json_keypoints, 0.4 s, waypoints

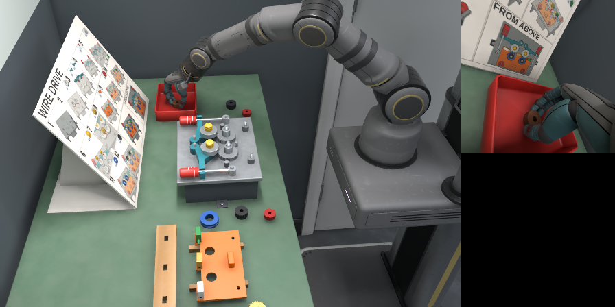R 570 -256 837, 0 0 -100, 71 -70 0, 22, tips 13 21 104, 19 56 105, 5 56 106. Base. Camera 507 832 1583, -6 -75 -66, -100 8 0
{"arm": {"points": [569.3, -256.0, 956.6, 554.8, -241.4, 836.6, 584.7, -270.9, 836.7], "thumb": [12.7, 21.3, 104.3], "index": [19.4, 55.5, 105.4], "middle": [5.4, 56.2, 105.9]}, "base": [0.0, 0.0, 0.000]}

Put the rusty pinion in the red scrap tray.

{"arm": {"points": [569.4, -256.0, 955.6, 552.9, -239.3, 835.5, 586.5, -272.5, 835.6], "thumb": [12.5, 18.5, 104.5], "index": [19.6, 59.3, 106.0], "middle": [5.4, 59.6, 106.0]}, "base": [0.0, 0.1, 0.000]}
